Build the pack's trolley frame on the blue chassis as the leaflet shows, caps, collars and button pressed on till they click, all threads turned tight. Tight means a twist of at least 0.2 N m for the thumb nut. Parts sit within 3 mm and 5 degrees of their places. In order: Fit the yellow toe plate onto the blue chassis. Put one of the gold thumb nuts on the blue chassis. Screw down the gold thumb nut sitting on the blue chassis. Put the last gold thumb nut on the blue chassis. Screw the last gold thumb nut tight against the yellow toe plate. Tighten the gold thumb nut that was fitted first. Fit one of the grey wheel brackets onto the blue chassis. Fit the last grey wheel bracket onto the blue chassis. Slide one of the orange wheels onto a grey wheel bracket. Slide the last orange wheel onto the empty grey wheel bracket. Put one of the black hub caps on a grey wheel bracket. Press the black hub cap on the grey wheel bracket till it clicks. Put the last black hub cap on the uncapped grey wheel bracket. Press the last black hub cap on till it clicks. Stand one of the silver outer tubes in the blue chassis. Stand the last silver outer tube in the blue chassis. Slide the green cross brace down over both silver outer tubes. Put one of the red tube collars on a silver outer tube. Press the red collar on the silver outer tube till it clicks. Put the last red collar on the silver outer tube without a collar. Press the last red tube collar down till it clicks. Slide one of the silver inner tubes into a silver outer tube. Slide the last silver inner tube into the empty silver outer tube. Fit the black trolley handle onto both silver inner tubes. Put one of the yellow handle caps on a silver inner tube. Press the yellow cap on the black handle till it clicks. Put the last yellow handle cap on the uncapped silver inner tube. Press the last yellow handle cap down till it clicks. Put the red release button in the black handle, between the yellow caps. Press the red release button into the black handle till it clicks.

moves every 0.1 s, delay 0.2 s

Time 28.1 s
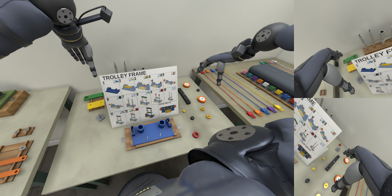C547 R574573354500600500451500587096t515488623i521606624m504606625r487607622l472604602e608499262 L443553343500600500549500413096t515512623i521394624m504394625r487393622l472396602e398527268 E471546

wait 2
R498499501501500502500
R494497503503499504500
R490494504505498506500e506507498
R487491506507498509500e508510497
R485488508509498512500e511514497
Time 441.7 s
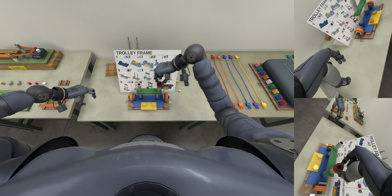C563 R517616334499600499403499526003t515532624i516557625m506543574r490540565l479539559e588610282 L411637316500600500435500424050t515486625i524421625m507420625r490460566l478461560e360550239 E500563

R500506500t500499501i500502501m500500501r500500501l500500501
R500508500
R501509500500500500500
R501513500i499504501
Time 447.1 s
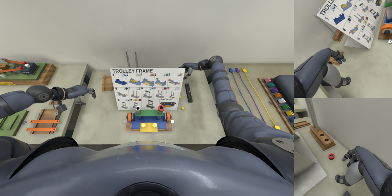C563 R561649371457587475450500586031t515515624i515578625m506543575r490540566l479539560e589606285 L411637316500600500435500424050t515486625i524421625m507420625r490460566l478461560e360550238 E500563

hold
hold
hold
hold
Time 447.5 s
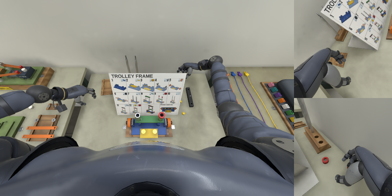C563 R561649371457587475449500586031t515515624i515578625m506543575r490540566l479539560e589606285 L411637316500600500435500424050t515486625i524421625m507420625r490460566l478461560e360550239 E500563

hold
hold
hold
hold
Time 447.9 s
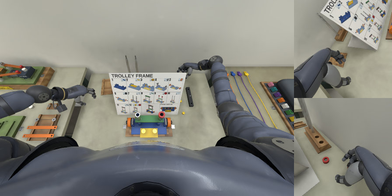C563 R561649371457587475450500586031t515515624i515578625m506543575r490540566l479539560e589606285 L411637316500600500435500424050t515486625i524421625m507420625r490460566l478461560e360550238 E500563

hold
hold
R487508500
R472516500
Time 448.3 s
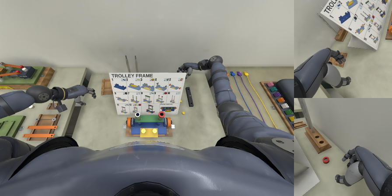C563 R561649371457587475450500586031t515515624i515578625m506543575r490540566l479539560e589606285 L411637316500600500435500424050t515486625i524421625m507420625r490460566l478461560e360550239 E500563

R461522500
R458524500
R463521499
R473515499
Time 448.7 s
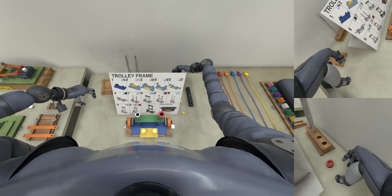C563 R549656372457587475449500586031t515515624i515578625m506543575r490540566l479539560e584609286 L411637316500600500435500424050t515486625i524421625m507420625r490460566l478461560e360550239 E500563

R486508499
R495503499
hold
hold
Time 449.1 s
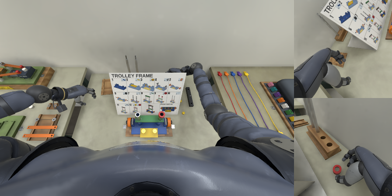C563 R539662371457587475449500586031t515515624i515578625m506543575r490540566l479539560e578612285 L411637316500600500435500424050t515486625i524421625m507420625r490460566l478461560e360550239 E500563

R498508498500500501500
R495516497
R494518496
R495516497500501500500
R497510498
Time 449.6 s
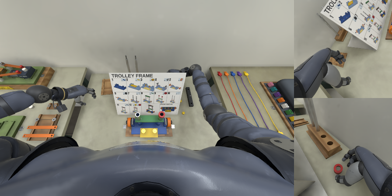C563 R537665371457586475450500586031t515515624i515578625m506543575r490540566l479539560e576613285 L411637316500600500435500424050t515486625i524421625m507420625r490460566l478461560e360550239 E500563

R499503499500500500500
hold
hold
Rt500505500i500496500
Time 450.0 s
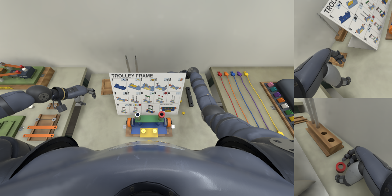C563 R536669370456586475450500587031t515515624i515578625m506543575r490540566l479539560e575613285 L411637316500600500435500424050t515486625i524421625m507420625r490460566l478461560e360550239 E500563

Ri500495500
Rt500505500i500495500
Rt500504500i500495500
Rt499504500i500495500
Rt499504500i500495500
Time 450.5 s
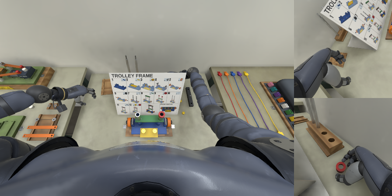C563 R536669370456586475450500587025t516519624i515574625m506543575r490540566l479539560e575613285 L411637316500600500435500424050t515486625i524421625m507420625r490460566l478461560e360550239 E500563

Rt499504500i500495500
Rt499505500i500495500
Rt499505500i500495500
Rt499501499i500498499
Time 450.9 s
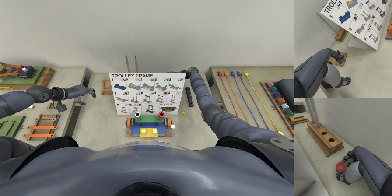C563 R536669370456586475450500587019t516522625i515569626m506543575r490540566l479539560e575613285 L411637316500600500435500424050t515486625i524421625m507420625r490460566l478461560e360550239 E500563

Rt500506498i501493498m500500498r500500499l500500499
Rt500512497i501488496m500500497r500500497l501500497
R500499500t500511498i501490498m500500497
R500494500t499506499i500495499m500500497r500500497
R500488500t500506499i501495499m500500497r500500497l501500497
R500485500m500500497
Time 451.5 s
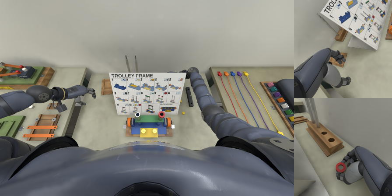C563 R536669370456586475450500587016t516524624i515566625m507543572r490540564l479539558e575614285 L411637316500600500435500424050t515486625i524421625m507420625r490460566l478461560e360550239 E500563

R500486500m500500497r500500497
R500492500m500500497l500501498
hold
Rm500501498r500501498
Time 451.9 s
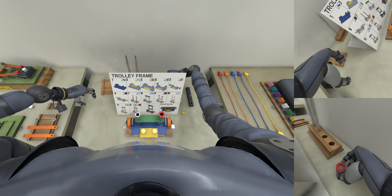C563 R536664370456587475450500587016t515524624i515567625m507544568r490540561l479539555e576614284 L411637316500600500435500424050t515486625i524421625m507420625r490460566l478461560e360550239 E500563

hold
R499498500r500501499l500501499
R498489500500499500500
R497478500499497500500r499501499
R494464501499495500500
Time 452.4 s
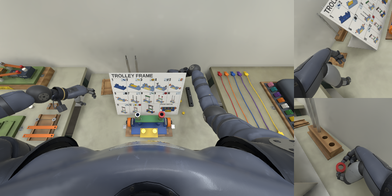C563 R536663370456586475450500587017t515524624i515567625m507545566r490541559l479540553e576614284 L411637316500600500435500424050t515486625i524421625m507420625r490460566l478461560e360550239 E500563

R492453500499494501500
R491448498499494501500
R490448497499494502500t501507499i501492498m500500499r500501499
R489448495499494503500t501509499i501491498m500500498l500500499
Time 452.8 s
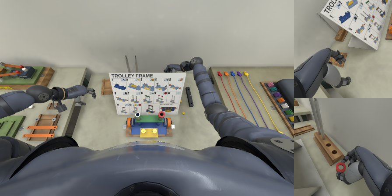C563 R534651370458586472445500584017t515524624i515567625m507545566r490541558l478541553e578611286 L411637316500600500435500424050t515486625i524421625m507420625r490460566l478461560e360550239 E500563

R490448493498494503500t501510498i501490497
R489449490498495503500t501509498i501491498r500501498l500501499
R488450486499495504500t501510498i501490498m500500499
R487452481499495505500t501512497i501489497
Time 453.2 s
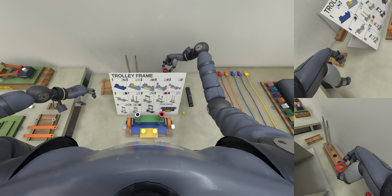C563 R529626367458584466437500578017t516524624i515566625m507545564r490542557l478541552e580607291 L411637316500600500435500424050t515486625i524421625m507420625r490460566l478461560e360550239 E500563

R487456477499495506500t501513497i502487496
R485461471499495506500t501514497i502486496
R483468465500494506500
R481479458502493505500
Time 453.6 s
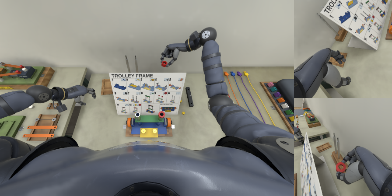C563 R523605359455581462432496573016t516524624i515566625m507545563r490543556l478542551e580605293 L411637316500600500435500424050t515486625i524421625m507420625r490460566l478461560e360550239 E500563

R479489454503492503500
R477500452504491501500
R476508453505489500500
R476513455505488498500
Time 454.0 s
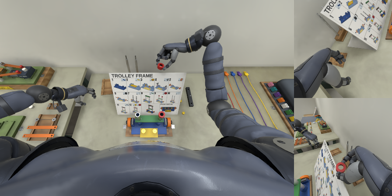C563 R516595344453579461427490567016t516524624i515566625m507545563r490543556l478542551e579609288 L411637316500600500435500424050t515486625i524421625m507420625r490460566l478461560e360550239 E500563

R475516456505488496500
R474519456504488495500
R474521457503488495500e489512486
R475521458501488495500t501512497i502489497e487511487
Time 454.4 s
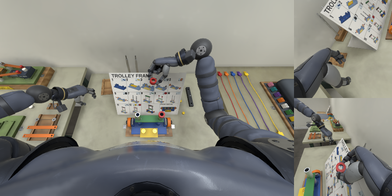C563 R505600321463584460415488552016t516524624i515566625m507545563r490543556l478542551e578615281 L411637316500600500435500424050t515486625i524421625m507420625r490460566l478461560e360550239 E500563

R475521459500489495500t501510498i502491498
R475521460498490495500t500506499i501495499
R477520462496491495500t501507499i501493499e492505494
R483515471496494496500t500506499i500494499m500500501r500500501l501499501e500500500
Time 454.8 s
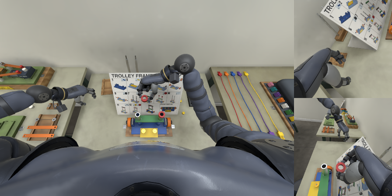C563 R494609303477587457407493536016t516524624i515566625m507545563r490543556l478542551e573620275 L411637316500600500435500424050t515486625i524421625m507420625r490460566l478461560e360550239 E500563

R489510482498496498500t501507498i501492498e502499502
R495505492499498499500t500509498i501491497
Rt500506499i501494498
hold
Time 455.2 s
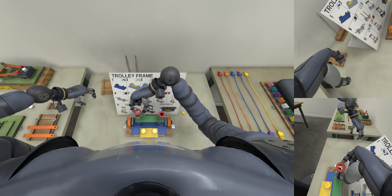C563 R487616290487586451404500526017t516524624i515567626m507545564r490543557l478541552e572621274 L411637316500600500435500424050t515486625i524421625m507420625r490460566l478461560e360550239 E500563

Rm500500501
Rr500500501
R501502500
R501504500
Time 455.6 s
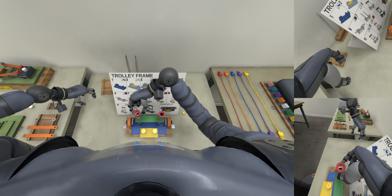C563 R486616289488586451403501526017t516524624i515566625m507545564r490543557l479541552e571621274 L411637316500600500435500424050t515486625i524421625m507420625r490460566l478461560e360550239 E500563

R501504500
R500503500
R500503500
R500504499
